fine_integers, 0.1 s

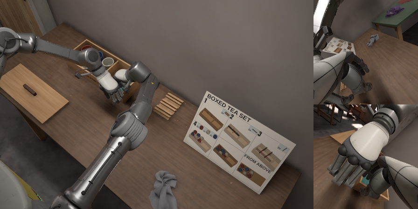R 722 126 165, 0 2 -100, 0 100 2, 31, tips 15 27 134, 25 74 135, 7 75 135, -12 75 131. L 643 127 166, 0 -2 -100, -1 100 -2, 32, tips 15 -27 134, 25 -75 136, 6 -75 136, -11 -75 131. Base. Camera 188 -582 1300, 42 38 -83, 65 -76 -2
72207,12623,16549,-74,31370,259,3121,1471,2710,13406,2472,7445,13536,651,7457,13547,-1163,7494,13134,64310,12665,16571,98,-31412,281,3196,1463,-2668,13420,2483,-7479,13561,642,-7488,13554,-1112,-7544,13124,0,0,0

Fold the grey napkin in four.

72222,12533,16530,-81,31374,258,3089,1434,2694,13404,2470,7450,13534,648,7462,13544,-1161,7499,13130,64367,12567,16571,103,-31422,275,3203,1437,-2712,13406,2480,-7486,13559,631,-7518,13552,-1109,-7550,13121,-2482,-2060,-67
